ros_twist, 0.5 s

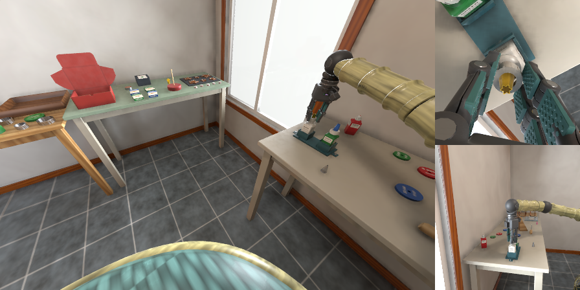R 886 220 978, 0 0 -100, -49 87 0, 29. Base. Camera 108 63 1329, 52 57 -64, 74 -68 0

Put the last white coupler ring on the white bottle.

twist: {linear: {x: 0.004, y: 0.001, z: -0.004}, angular: {x: 0.00, y: 0.00, z: 0.00}}
gripper: {position: 0.024}
cmd_vel: {linear: {x: 0.000, y: 0.000}, angular: {z: 0.000}}
